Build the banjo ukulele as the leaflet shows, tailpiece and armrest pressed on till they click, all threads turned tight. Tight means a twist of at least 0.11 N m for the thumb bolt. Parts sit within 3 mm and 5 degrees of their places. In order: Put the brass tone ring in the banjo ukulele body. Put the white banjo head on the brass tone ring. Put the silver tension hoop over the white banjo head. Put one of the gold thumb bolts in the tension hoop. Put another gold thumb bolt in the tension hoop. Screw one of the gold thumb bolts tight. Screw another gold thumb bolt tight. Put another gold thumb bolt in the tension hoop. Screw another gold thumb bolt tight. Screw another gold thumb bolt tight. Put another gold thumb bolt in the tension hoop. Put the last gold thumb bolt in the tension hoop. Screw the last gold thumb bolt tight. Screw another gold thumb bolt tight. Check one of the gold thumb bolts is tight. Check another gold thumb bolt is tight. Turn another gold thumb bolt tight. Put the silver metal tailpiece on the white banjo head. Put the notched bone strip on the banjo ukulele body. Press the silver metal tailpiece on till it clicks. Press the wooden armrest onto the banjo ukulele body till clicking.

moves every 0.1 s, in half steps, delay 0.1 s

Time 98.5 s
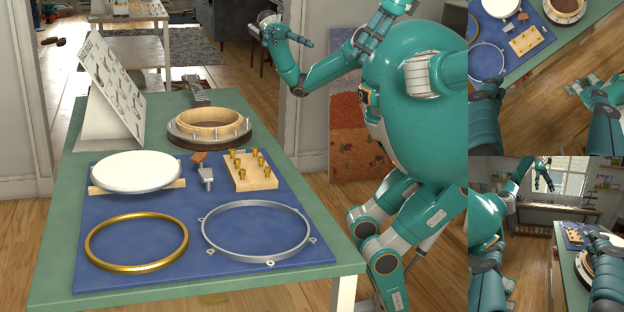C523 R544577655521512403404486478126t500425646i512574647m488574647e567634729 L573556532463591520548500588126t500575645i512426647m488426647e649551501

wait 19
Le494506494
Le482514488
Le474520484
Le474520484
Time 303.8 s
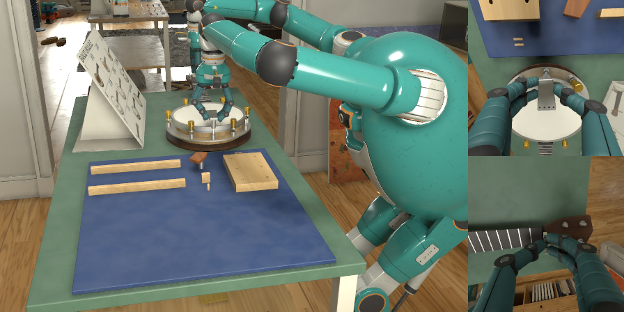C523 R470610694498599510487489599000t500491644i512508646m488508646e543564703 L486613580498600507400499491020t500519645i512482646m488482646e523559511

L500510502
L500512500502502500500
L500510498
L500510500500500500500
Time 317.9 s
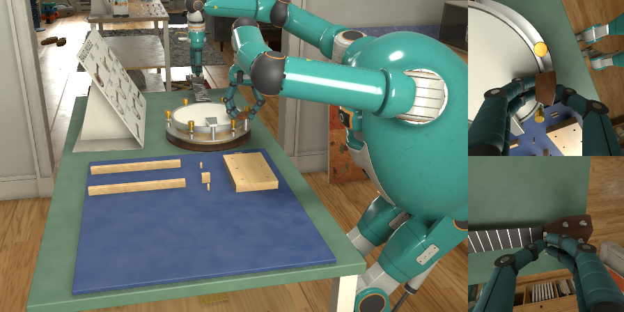C523 R470610694498599510487489599000t500491645i512508646m488508646e543563703 L507618598499600501593501463025t500521644i512479646m488479646e520568524

hold
L502514500
L502508498
L502502500
L502496500
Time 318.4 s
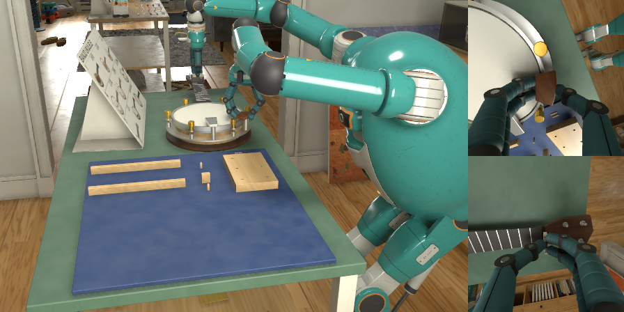C523 R470610694498599510487489599000t500491645i512508646m488508646e543563703 L508618598499600501593501463025t500521645i512479646m488479646e520568524

L502496500
Lt500468483i500525490m500525490
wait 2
Lt500483493i500513496m500513496
L502498500t500501500i500501500m500501500
Lt500502500i500499500m500499500
L500500500t500503500i500498500m500498500
Lt500503500i500497500m500497500
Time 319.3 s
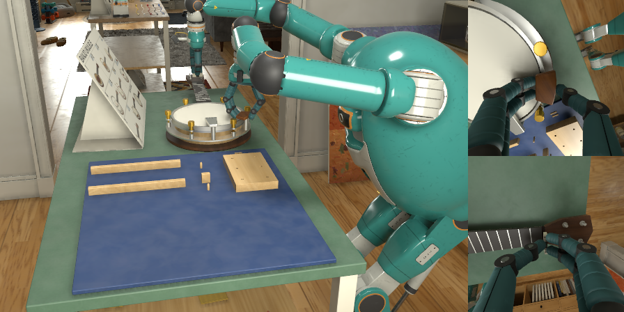C523 R470610694498599510487489599000t500491645i512508646m488508646e543563703 L508618598500600501593500463031t500524645i512476646m488476646e520568524

Lt500505500i500495500m500495500
hold
hold
hold
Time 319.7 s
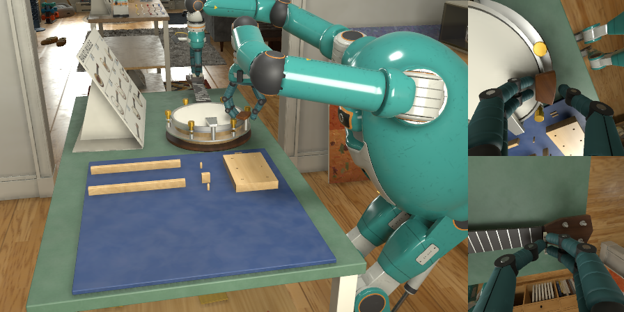C523 R470610694498599510487489599000t500491645i512508646m488508646e543563703 L508618598500600501593500463040t500529645i512472646m488472646e520568524

L500494500t500504500i500496500m500496500
L502466498
L508438494504500504500
Rt500513493i500491496m500490495 L524434482512500514500
L540444470518500524500
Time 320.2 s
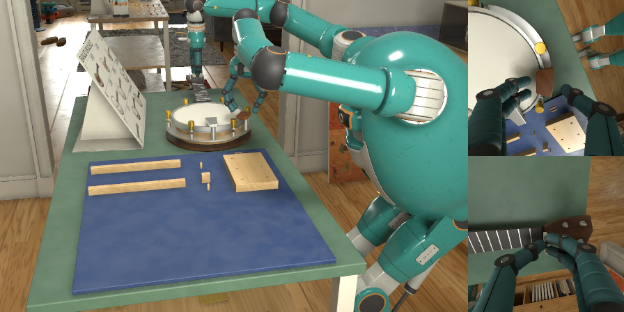C523 R470610694498599510487489599000t500491645i512508646m488508646e543563703 L508611597499600502593502463047t500532645i512468646m488469646e521564523

L544454464520500528500
L542462466520500526500
L534470474516500520500
L524480482510500514500
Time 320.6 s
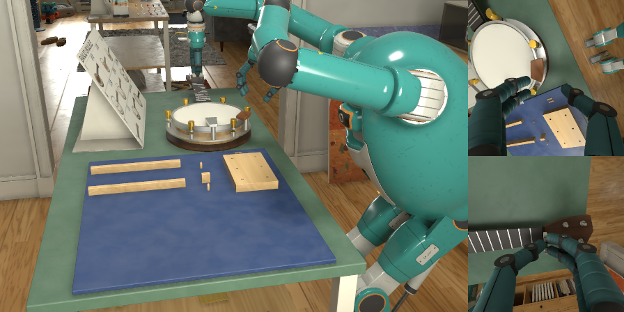C523 R470610694498599510487490599000t500491645i512508646m488508646e543563703 L517600590480597516590525465047t500533645i512468646m488468646e524559508

L512490492506500508500
L504496498502500502500
hold
hold
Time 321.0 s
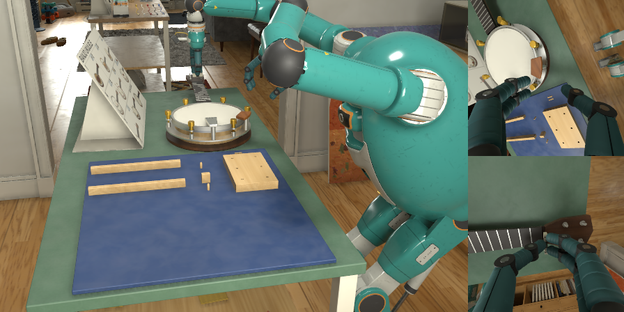C523 R470610694498599510487489599000t500491645i512508646m488508646e543563703 L520597588473594522588533466047t500533645i512468646m488468646e525557503

hold
R498504500498500500500
R498508500498498500500
R498510500496498500500
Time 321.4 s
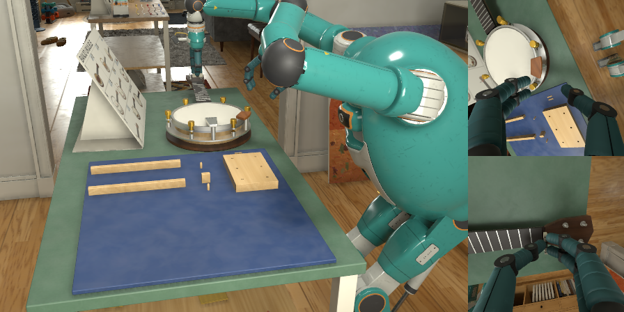C523 R470611694498600510487490599000t500491645i512508646m488508646e543563703 L520597588473594521588533466047t500533645i512468646m488468646e525557504

R498510500
R498510500498498502500
R498510498498498502500
R498510500
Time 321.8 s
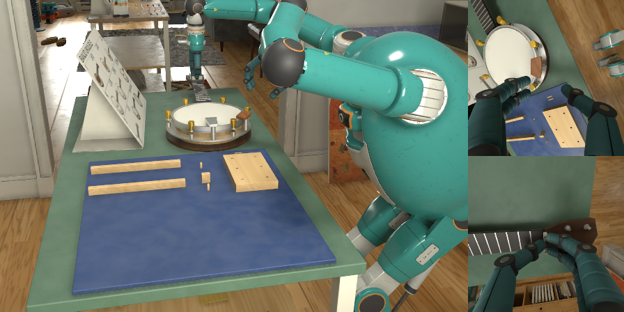C523 R469613694497600507486492599000t500491645i512508646m488508646e543564704 L520597588473594521588533466047t500533645i512468646m488468646e525557504

R500512500
R500512500
R500510502
hold
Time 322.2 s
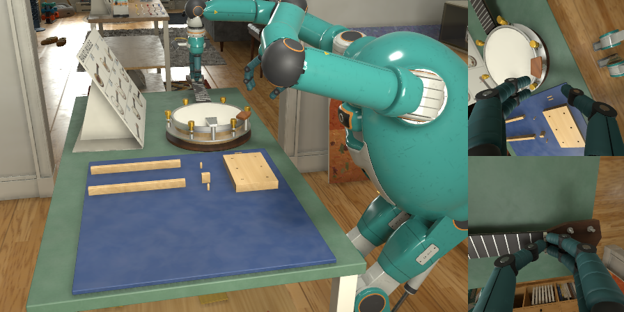C523 R469615693496600507486492599000t500491644i512509646m488508646e543565704 L520597588473594521588533466047t500533645i512468646m488468646e525557504

R500500500
hold
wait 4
Rt500506498i500495498m500494498
Rt500500501i500499500m500499500
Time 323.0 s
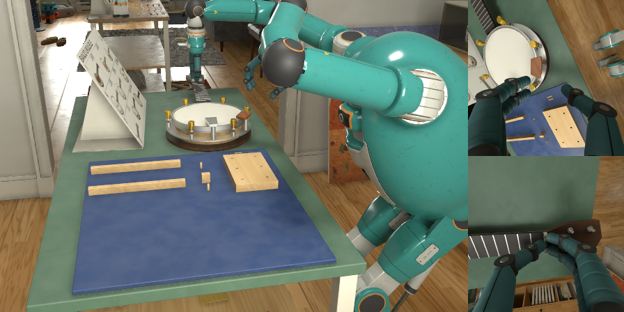C523 R469615693497600507486492599000t500492644i512509646m488508646e543565704 L520597588473594521588533466047t500533645i512468646m488468646e525557504

Rt500498500i500501500m500502500
Ri500501500
R500500500t500500499m500500499
Rt500499500i500501500m500501500
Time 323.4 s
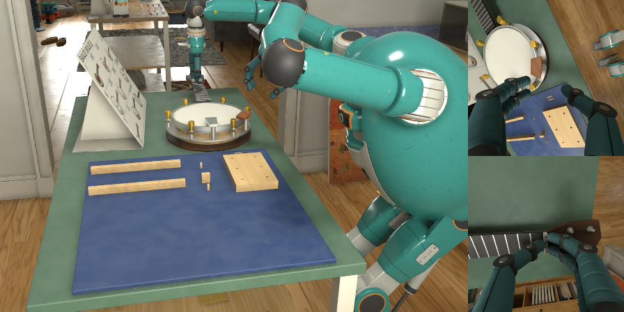C523 R469615693497600507486492599004t500490644i512511646m488511646e543565704 L520597588473594521588533466047t500533645i512468646m488468646e525557504

R500482500t500491500i500508500m500508500
R500454500t500488501i500509500m500509501
R504432498496500498500t500491501m500508500
R512424496492500498500
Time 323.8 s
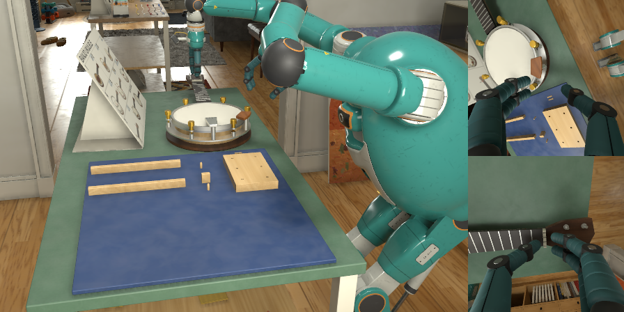C523 R469606693497600506485494599021t500480645i512518646m488518647e543563703 L520597588473594521588533466047t500533645i512468646m488468646e525557504

R516432494490500498500
R514446496490500498500m500501500
R510468498492500498500
R504486498
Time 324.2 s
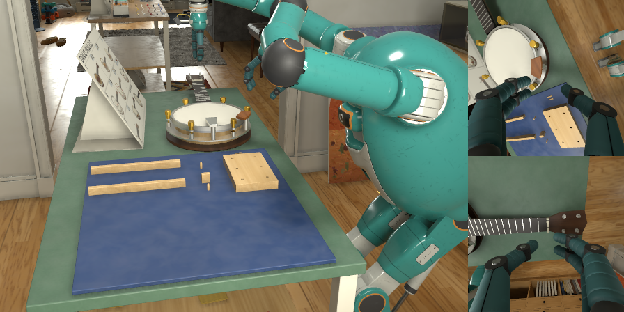C523 R472595692498600499485500599024t500479645i512520646m488520646e543560702 L520597588473594521588533466047t500533645i512468646m488468646e525557504

hold
hold
hold
hold
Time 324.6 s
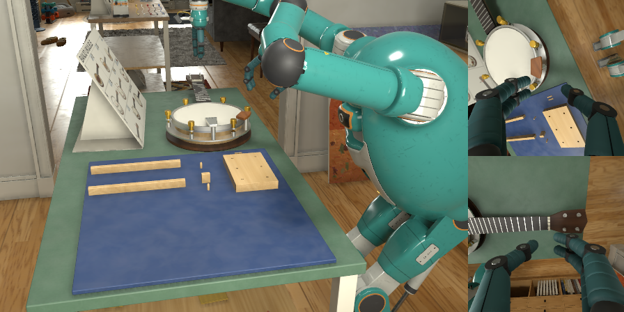C523 R473594692498600499485501599024t500479646i512520646m488520646e543560702 L520597588473594521588533466047t500533645i512468646m488468646e525557504

hold
hold
hold
hold
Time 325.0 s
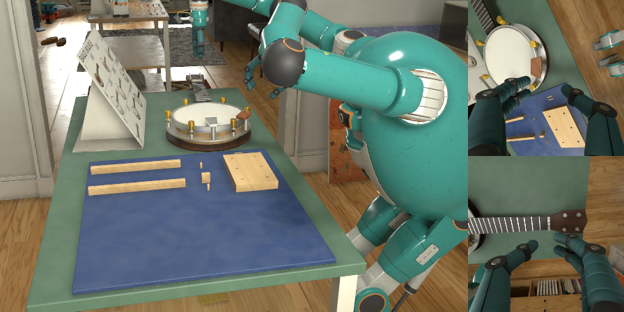C523 R473594692498600499485501599024t500479646i512520646m488520646e543560702 L520597588473594521588533466047t500533645i512468646m488468646e525557504

hold
hold
hold
hold
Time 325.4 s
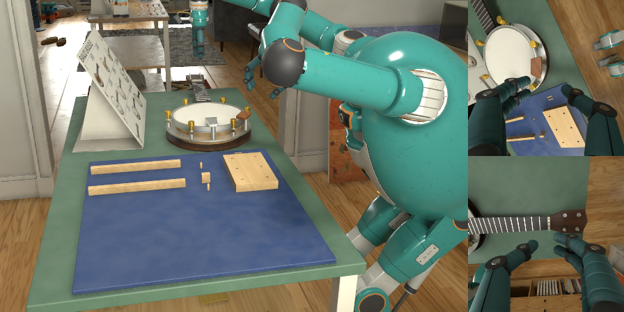C523 R473594692498600499485501599024t500479646i512520646m488520646e543560702 L520597588473594521588533466047t500533645i512468646m488468646e525557504

done
